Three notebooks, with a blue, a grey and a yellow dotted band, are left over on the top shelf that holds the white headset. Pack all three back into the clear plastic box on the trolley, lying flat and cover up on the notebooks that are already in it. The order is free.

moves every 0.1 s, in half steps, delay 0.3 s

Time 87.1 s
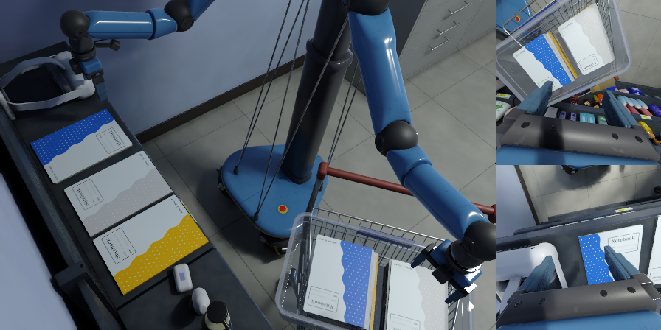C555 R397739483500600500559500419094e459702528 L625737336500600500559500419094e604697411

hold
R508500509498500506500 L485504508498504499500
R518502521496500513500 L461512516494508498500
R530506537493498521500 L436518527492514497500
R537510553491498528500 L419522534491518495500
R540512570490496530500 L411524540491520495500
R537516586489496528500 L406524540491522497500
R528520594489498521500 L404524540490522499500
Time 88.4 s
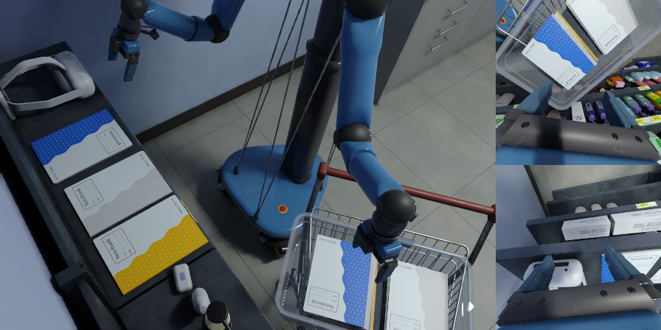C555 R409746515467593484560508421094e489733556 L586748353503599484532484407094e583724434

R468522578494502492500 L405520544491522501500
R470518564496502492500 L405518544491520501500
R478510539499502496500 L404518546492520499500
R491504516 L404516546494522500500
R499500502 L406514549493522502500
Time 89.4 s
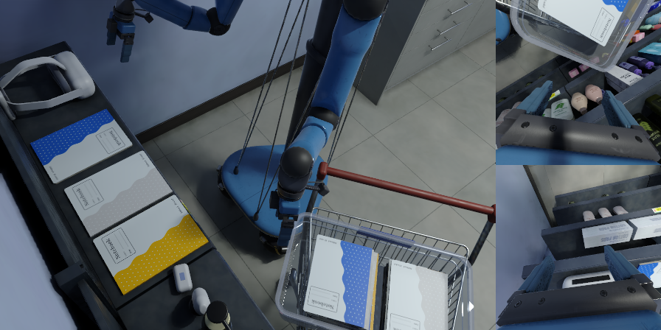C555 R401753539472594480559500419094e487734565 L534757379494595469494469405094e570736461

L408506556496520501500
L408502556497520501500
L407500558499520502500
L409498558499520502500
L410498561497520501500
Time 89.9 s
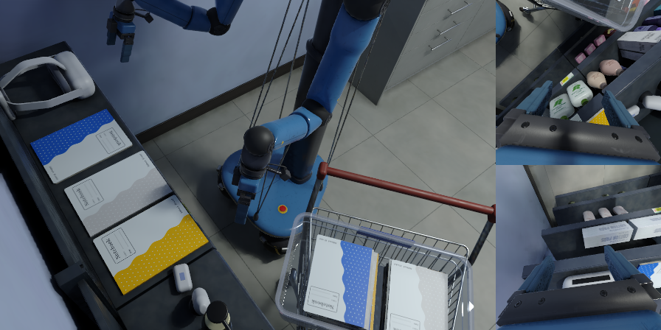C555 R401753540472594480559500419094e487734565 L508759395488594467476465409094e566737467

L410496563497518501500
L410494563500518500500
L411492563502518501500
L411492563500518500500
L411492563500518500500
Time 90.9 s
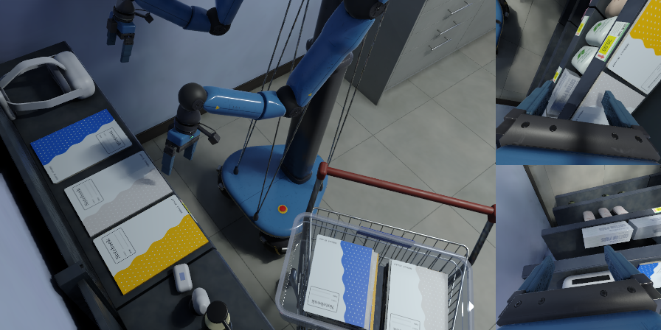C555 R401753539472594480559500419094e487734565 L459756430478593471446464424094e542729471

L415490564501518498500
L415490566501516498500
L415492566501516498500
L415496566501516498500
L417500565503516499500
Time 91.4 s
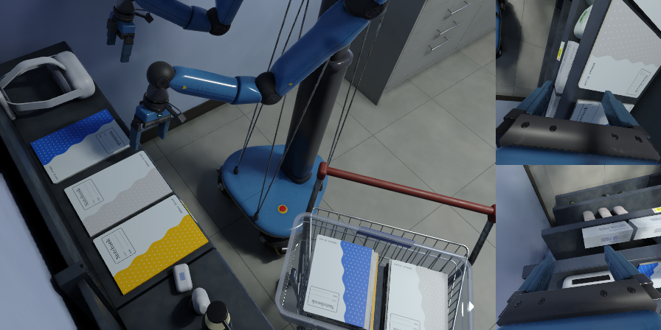C555 R401753540472594480559500419094e487734565 L437754446476594476435466432094e529722474

L429508554502514501500
L444518540500510500500
L466516527
L489506509
L500502500
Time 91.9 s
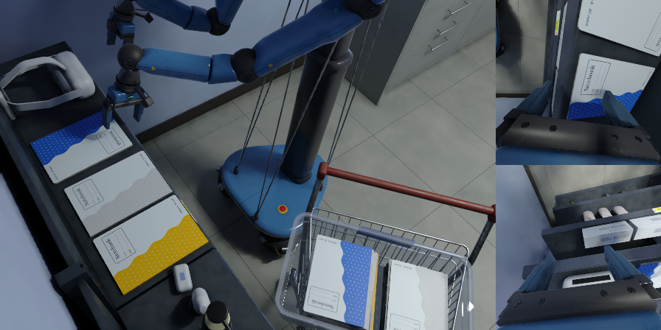C555 R401753540472594480559500419094e487734565 L416755463475595479426467442094e512706480

hold
hold
hold
L498512499
L497528497
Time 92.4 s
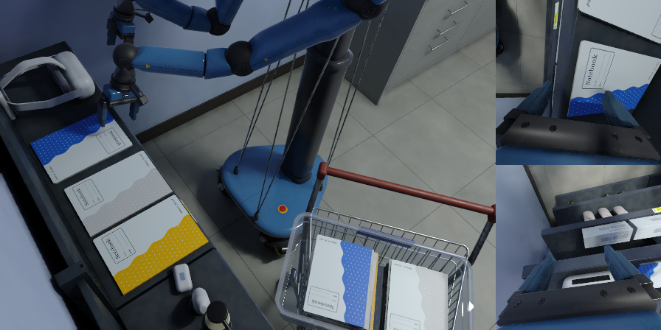C555 R401753539472594480559500419094e487734565 L413757465474595480425467442094e508701481

L497538497
L497540497
L499538497
L501530498
L506516506
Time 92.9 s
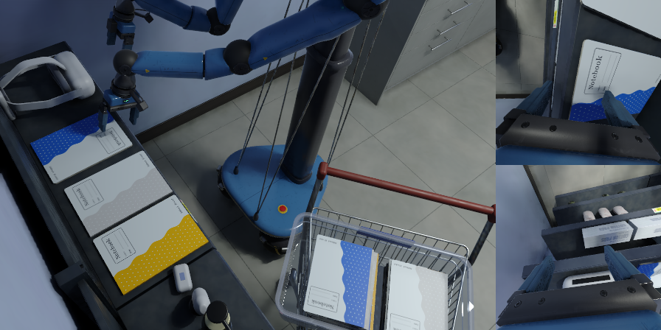C555 R401753540472594480559500419094e487734566 L412763465474595480425467442094e507700481

L517510512
L527508520
L534508524
L537508527
L537508527
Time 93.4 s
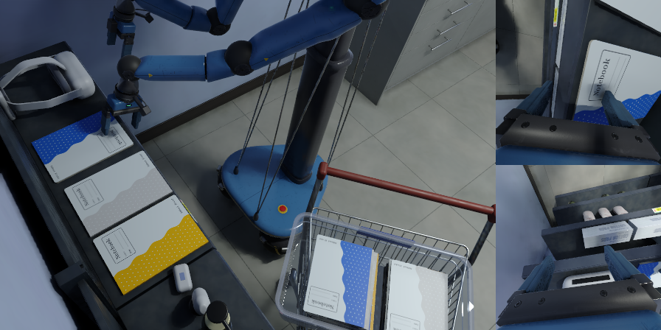C555 R401753540472594480559500419094e487734565 L414767467473594479426466443094e510704482

L537508529
L537508529
L537508527
L534508524501500498496
L519506513493500508500
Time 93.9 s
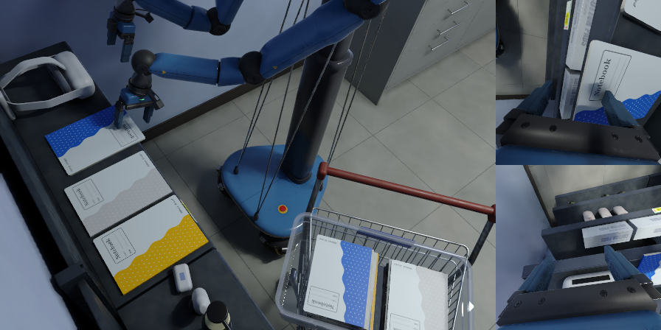C555 R401753540472594480559500419094e487734565 L422767473473594479426465443094e518713485

L501504498485500520492
L490500492478500527500
L488496492476500528491
L489494490478500528500
L489494490477500530495
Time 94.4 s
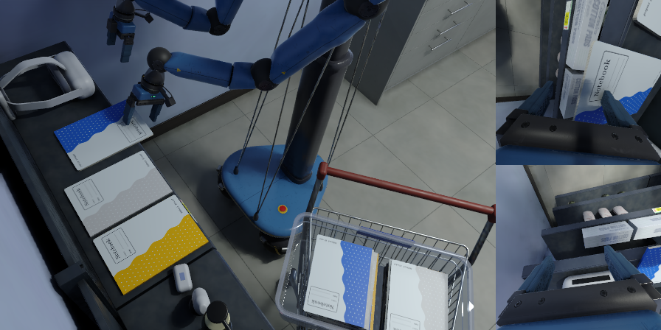C555 R401753540472594480559500419094e487734565 L427768476462588471430453446086e527721488

L488494492475500530500
L490494492475500530492
L492496493477500530500
L492496491477500530492
L494494494475500530500
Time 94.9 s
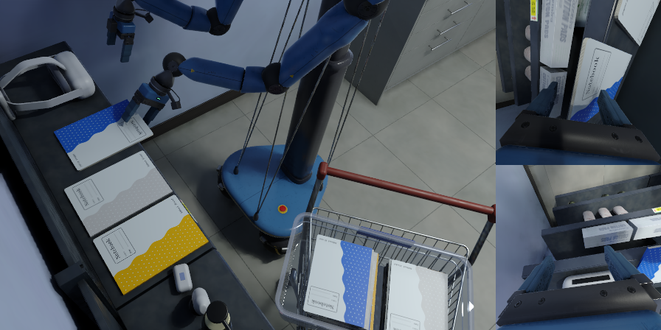C555 R401753540472594480559500419094e487734565 L423767473439563452450423461068e538728491

L495494496475500530489
L497496497477500530500
L499496497477500530489
L498494499475500530500
L498494499478500528494
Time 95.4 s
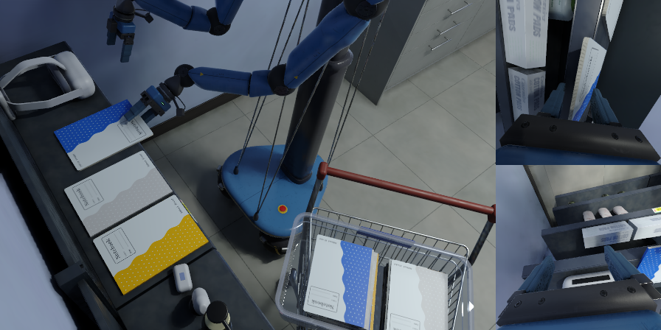C555 R401753540472594480559500419094e487734565 L421766471426535442472406479049e542730492

L500496500481502525500
L500496500485502518500
L500496500492500510500
hold
hold
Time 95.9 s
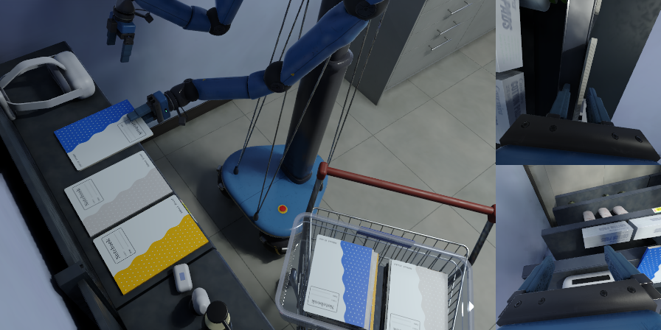C555 R401753540472594480559500419094e487734565 L421765471421502439498400499032e538728494

L500500500500500500468
hold
hold
hold
hold
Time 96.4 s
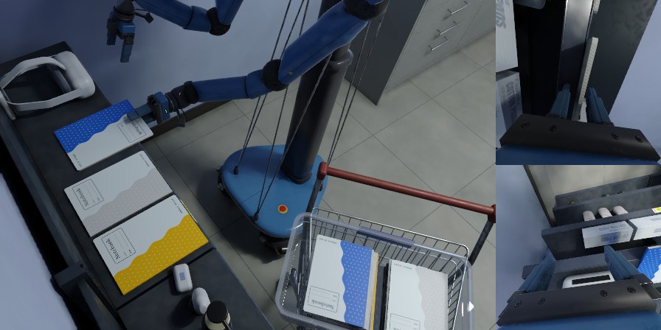C555 R401753540472594480559500419094e487734565 L420765471421500439500400500032e537727494

hold
L503498499
L503482499
L502460501
L500436500
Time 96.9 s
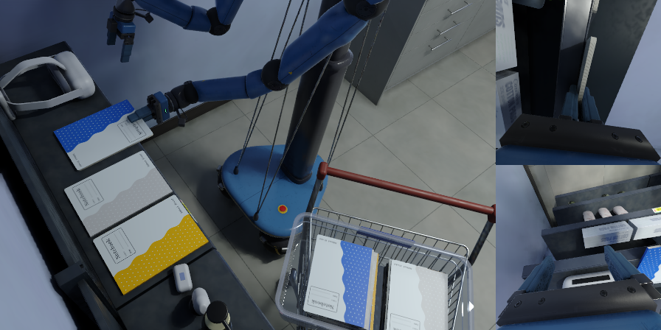C555 R401753540472594480559500419094e487734565 L420764471421500439500400500010e536727494

L502426501
L502432501
L502446501
L500470500
hold
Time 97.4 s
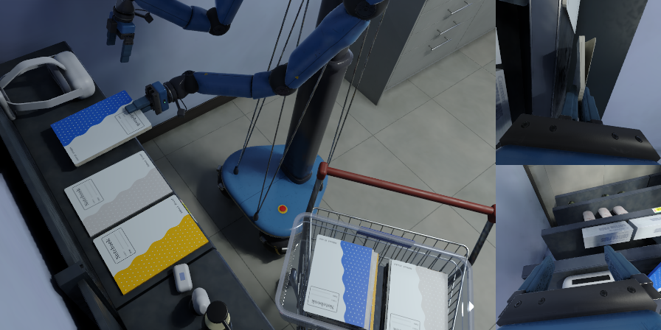C555 R401753539472594480559500419094e487734565 L421751471421502439499400499010e543731493

L500496500
hold
L504494499
L520482490501494498500
L542466476506488494500
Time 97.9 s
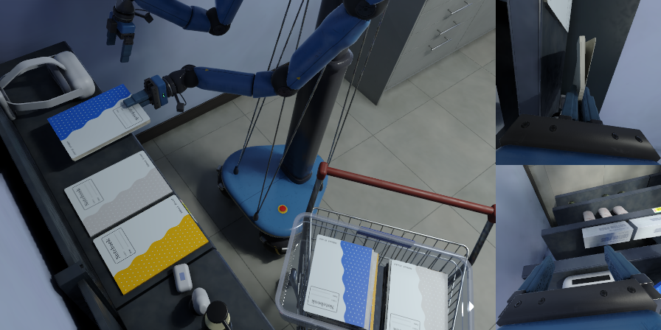C555 R401753539472594480559500419094e487734565 L420746471421501439499400499010e545731492

L560452465510484489500
L573442459511480485500
L580440455514478484500
L582442451516478484500
L582444449516478484500
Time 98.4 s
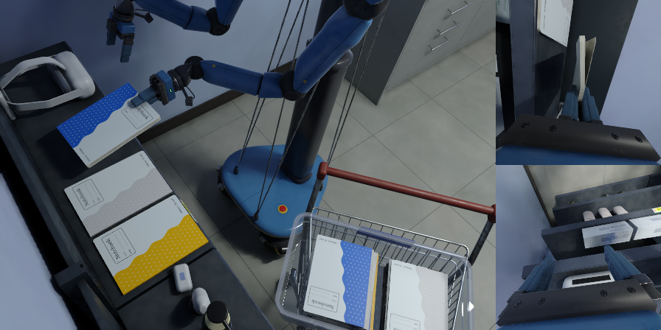C555 R401753540472594480559500419094e487734565 L430738466427511432492401493010e551734491

L585446448514478484500
L585450446514478484500
L588452445516478484500
L589456443515478486500
L589460441515478486500
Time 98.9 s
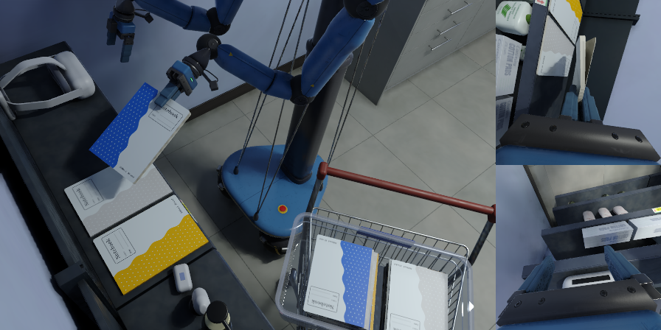C555 R401753540472594480559500419094e487734565 L453723452446533423478406475010e557736488

L590464437515478486500
L590470437515478488500
L592478438514480490500
L593482436512480489500
L594488434512482489500
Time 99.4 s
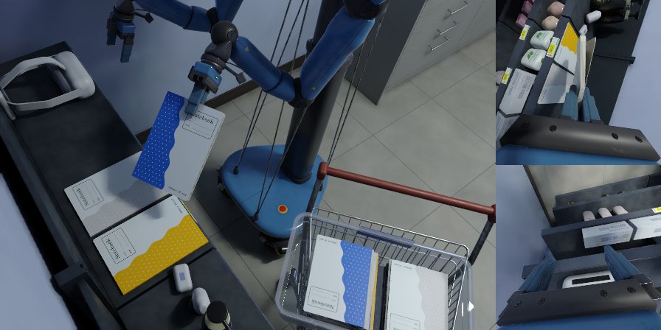C555 R401753540472594480559500419094e487734565 L477713436467553422472415455010e556736485

L594494434511482491500
L593504436511484493500
L590510437508486494500
L592514438506488496500
L592520440505488497500
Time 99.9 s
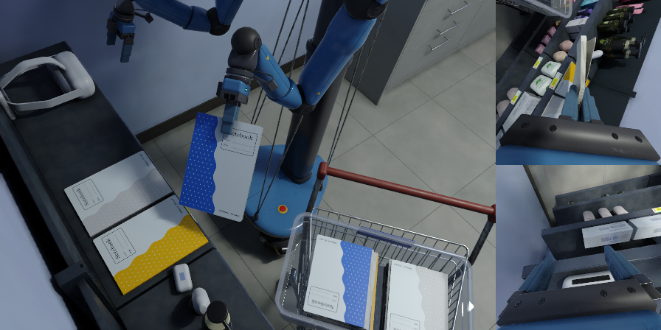C555 R401753539472594480559500419094e487734566 L504710417486566426473426439010e557736476

L590526444504490499500
L592530446503492499500
L591532448500494500500
L590536452499496502500
L591538454
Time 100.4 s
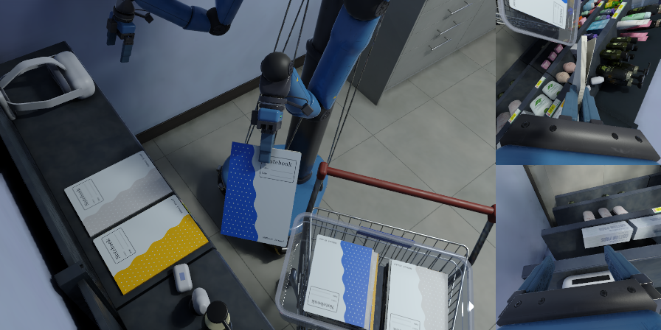C555 R401753539472594480559500419094e487734565 L526716402493571430476430432010e567738473

L592540459497498503500
L591542461496498505500
L592544463496500505500
L592546465494500504500
L590548469494500504500
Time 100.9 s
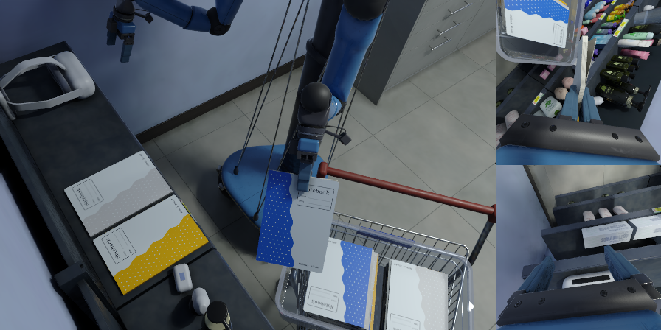C555 R401753539472594480559500419094e487734565 L554728387492571430480430432010e582740484

L588552470494502506500
L587554472492504506500
L587556474492504506500
L581556479492504506500
L565554484494504506500
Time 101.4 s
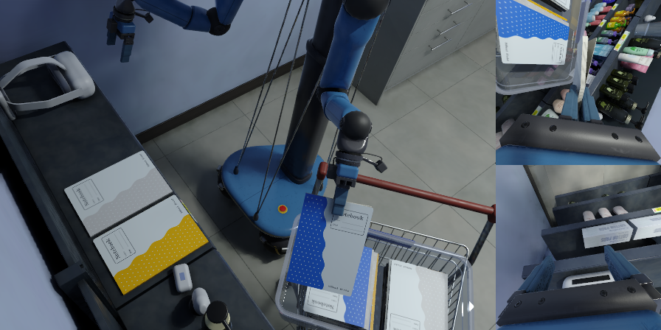C555 R401753539472594480559500419094e487734565 L575741379486567427482426435010e583740491

L546546490494502504500
L525526496
hold
L499500502
hold
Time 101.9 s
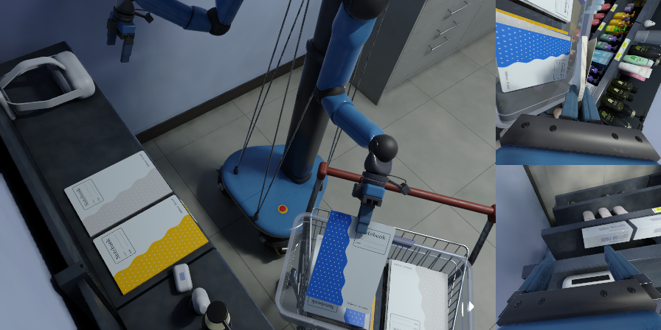C555 R401753539472594480559500419094e487734565 L593755374480562424484422440010e580740492

L500500500
L499510497
L499522496500502500500
L500536494
L499542491499502502500
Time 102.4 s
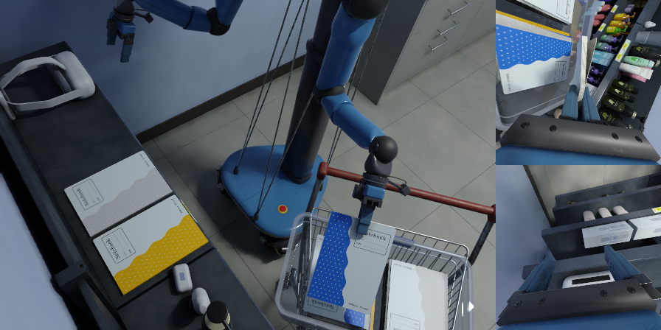C555 R401753540472594480559500419094e487734565 L593755374480562424484422440010e580740492

L498546493
L498542493499502502500
L500536494
L501532496502502501521
L501540504507500498500
